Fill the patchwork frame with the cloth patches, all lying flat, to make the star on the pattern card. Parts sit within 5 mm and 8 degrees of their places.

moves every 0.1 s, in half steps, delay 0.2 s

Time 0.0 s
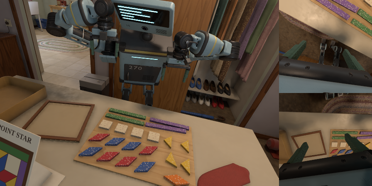C532 R460572448500600501600500503110e393546471 L554595439500600500400500497110e627552462

hold
R500496500e503508488 L500494500e500506496
R500484502e506520470 L500482500e499512488
R500468502e511516465 L500468500e495508486
R500456500e512492477 L500456500498500500500e493500487
R500450500e509470493 L500452500e491492489
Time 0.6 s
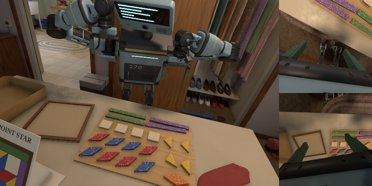C532 R460569448500600500600500503110e393548468 L555592440500600500400500496110e627553460

R500454502498500500500e504462502 L500454502e492484493
R500462500e502462504 L500460502e494482496
R500460500e502458504 L500458500e494478496
R500456500e502454506 L498456498e494474498
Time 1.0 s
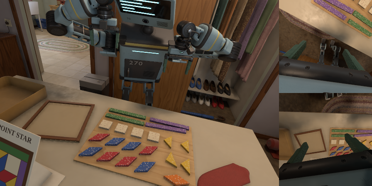C532 R460559448500600500600500503110e395543466 L555582440500600499400500496110e625551458

R500456500e502454506 L500456500e494472500
R500456500e502454506 L500456500e494474500
R500458500e502456506 L500458500e494476500
R500466498e499458508 L500468498e494480500
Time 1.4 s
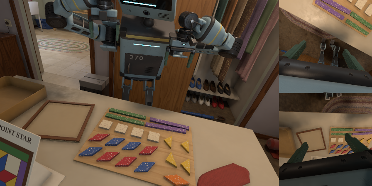C532 R460549448500600500600500503110e395534467 L554572440500600499400500497110e624546458

R500482498502500500500e500472506 L500484498502500500500e494494500
R500496498 L500498498e492508495
hold
hold
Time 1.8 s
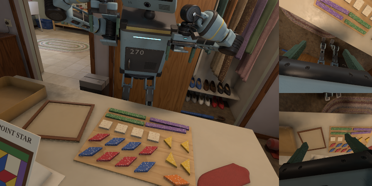C532 R460544448500600501600500503110e395525469 L555567439500600500400500496110e623542458

hold
R500498500
B501501502
B503504511
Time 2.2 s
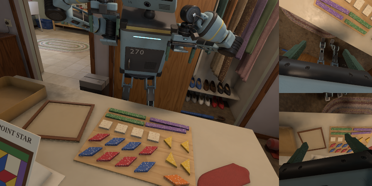C532 R460544448500600501600500503110e395525469 L555567439500600500400500496110e622543457

B506509525
B510514540
B513519553
B515523563
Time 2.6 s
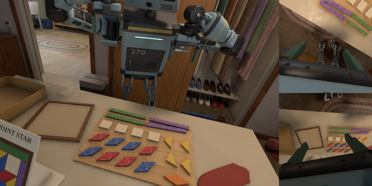C532 R467544444500600500600500508110e399525464 L561567440500600500400500492110e627543460

B516525569
B517526574
B517526574
B517526571
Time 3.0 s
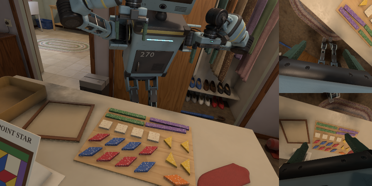C532 R497544430500600501596500527110e424525439 L590567445500600500404500473110e649543476

B516524565
B513520556
B510515544
B507510531
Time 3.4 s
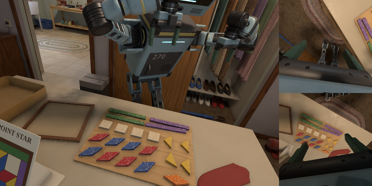C532 R532544423499600501589500546110e459525416 L620567456500600500411500454110e671543499

B504505516
hold
hold
hold
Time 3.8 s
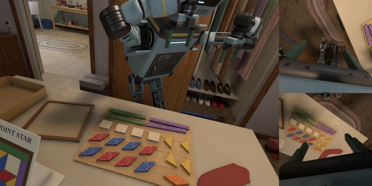C532 R544544422499600500585500553110e477525408 L630567462500600500415500447110e679543512

hold
hold
R489502487500514500500e483496507
R472506474502528502500e463492515
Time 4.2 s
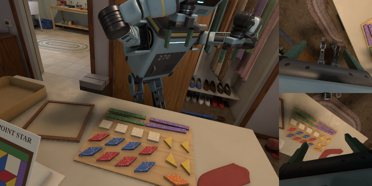C532 R544544422500600500585500553110e477525408 L629567462500600500415500447110e679543511

R457508461504544502500e446488524
R450510452504554502500e446500522
R444512446504560502500e446514518
R442514443506564502500e451524514
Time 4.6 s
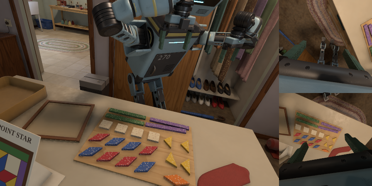C532 R537545416499600502595501530110e470524411 L629567462500600500415500447110e679543511

R440512441506566500500e455520517
R440514441506564500500e456518519
R442512443504564500500e460516519
R442512441504566500500e464512519
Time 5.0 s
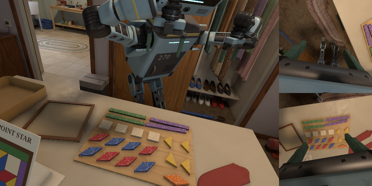C532 R525548403500600507599501484110e459528414 L629567462500600500415500447110e679543511

R442512441504564500500e469512518
R442514441504564498500
R442514441504564498500
R442514441504564498500
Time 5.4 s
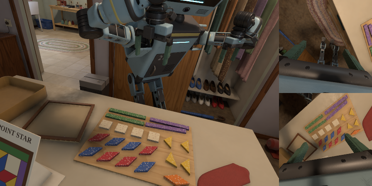C532 R513550391504599510579503439110e451531418 L629567462500600500415500447110e679543511

R442514439504566496500
R444514440502566496500
R444514440502564496500
R442514439502564496500
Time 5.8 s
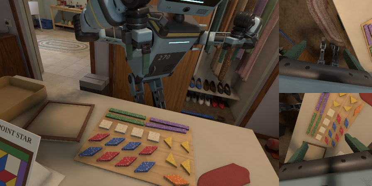C532 R501553377512599510542504409110e446535420 L629567462500600500415500447110e679543511

R443516437500566496500
R443516437500566496500e491500509
R443514437500564494500e496500504
R443512437498564494500e498504502
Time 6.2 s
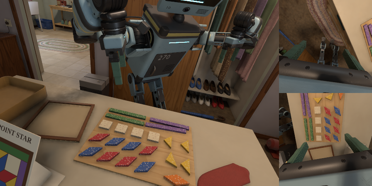C532 R489557364519598504494506400110e444538421 L629567462500600500415500447110e679543511

R443516435498566496500e502502498
R443516435496564496500
R443516437496564496500
R439518435496566498500
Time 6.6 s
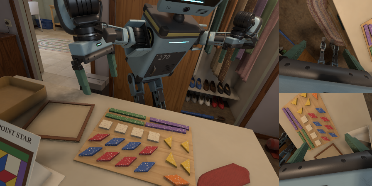C532 R476560350523597494449507414110e444538422 L629567462500600500415500447110e679543511

R441516435496564498500
R441516435494564498500
R442518439494562498500
R448518442494558500500
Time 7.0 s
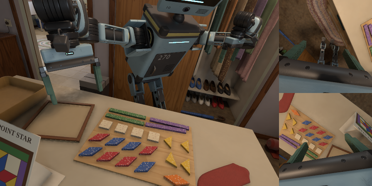C532 R463563337520596482415508448110e447538419 L629567462500600500415500447110e679543511

R454516450494550500500
R465514461496538500500
R478510474496524500500
R487506483498514502500
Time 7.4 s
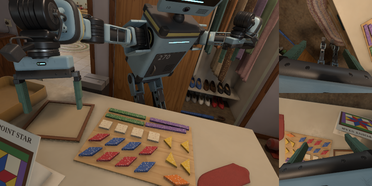C532 R452567325513595472401509486110e454537415 L629567462500600500415500447110e679543511

hold
hold
R500500500498500500500
hold
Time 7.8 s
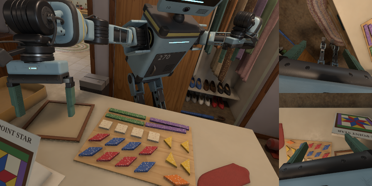C532 R450568322510595471400509495110e459536412 L629567462500600500415500447110e679543511

hold
R513510515502492500460
R527524536504484502460
R538538557506476502460
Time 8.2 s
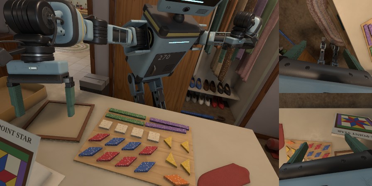C532 R450568323510595470401509494110e457536412 L629567462500600500415500447110e679543511

R547546570508468503460
R554554580510462503460
R558558585510460503500
R557560587508460505500
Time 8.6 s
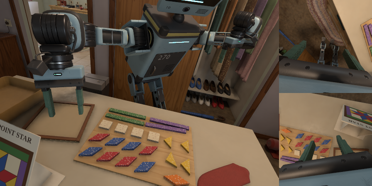C532 R459577335512596477403507475057e443543421 L629567462500600500415500447110e679543511

R559562589508460505500
R559562589510460505500
R557562589510460507500
R557566589508460507500
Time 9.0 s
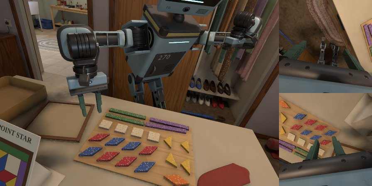C532 R471590354514598486414505449039e433551431 L629567462500600500415500447110e679543511

R557568587506460506500
R557570587505460508500e491516517
R556570587505460508500e495514510
R557572587505460508500e502508502
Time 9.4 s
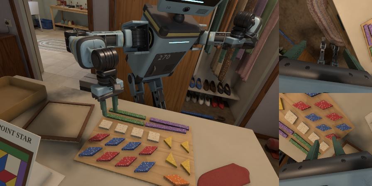C532 R483604373511599494432503427039e429554436 L629567462500600500415500447110e679543511

R558572585505460508500e507500492
R554578582503462508500
R550578576501464508500
R543570566502468506500
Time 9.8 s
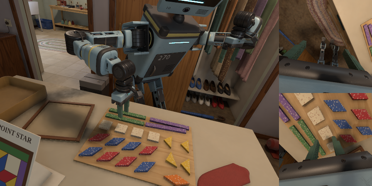C532 R495620391505600499456501410039e429556437 L629567462500600500415500447110e679543511

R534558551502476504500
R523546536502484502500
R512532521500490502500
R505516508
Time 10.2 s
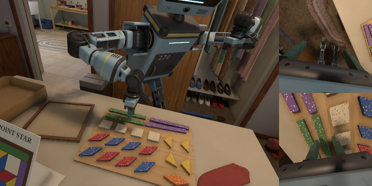C532 R503634404500600500476500403039e433556431 L629567462500600500415500447110e679543511

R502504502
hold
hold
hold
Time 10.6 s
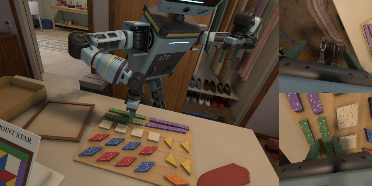C532 R504637406499600500479500402039e435557429 L629567462500600500415500447110e679543511

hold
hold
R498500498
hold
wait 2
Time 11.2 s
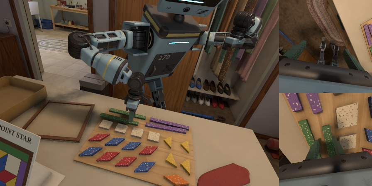C532 R504637406499600500479500402039e435557429 L629567462500600500415500447110e679543511

R505504492
R509508487500502498500
R509508487
R507506490
R504512496e507494490
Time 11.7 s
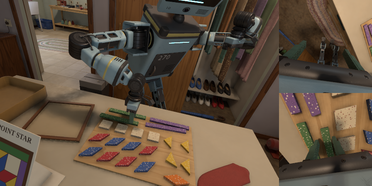C532 R505638404500600500478500403039e436557428 L629567462500600500415500447110e679543511

R502518500500500500497
R500514500
R498510500502500500497
R498504500500500500496
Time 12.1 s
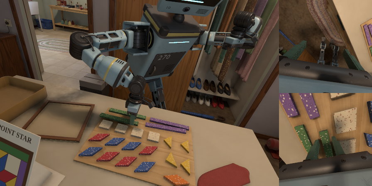C532 R506641403500600500478500403036e438556426 L629567462500600500415500447110e679543511

R500502500500500500500
hold
R500500500500500500497
R500500500500500500497
